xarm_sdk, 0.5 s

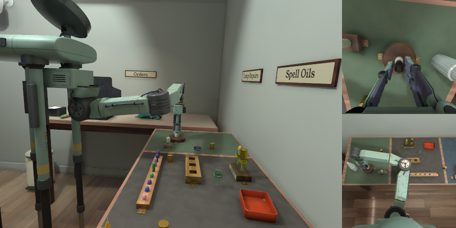R 650 288 73, 0 0 -100, -8 100 0, 27. Base. Camera 681 -925 372, -6 98 -17, 100 7 4
arm.set_servo_cartesian([649.8, 287.9, 73.0, -180.0, -0.1, -175.2])
arm.set_gripper_position(194)
base.move(0.0, 0.0, 0.0)

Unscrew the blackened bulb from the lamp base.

arm.set_servo_cartesian([649.8, 287.8, 72.2, -180.0, 0.0, -238.9])
base.move(-0.1, -0.1, 0.0)
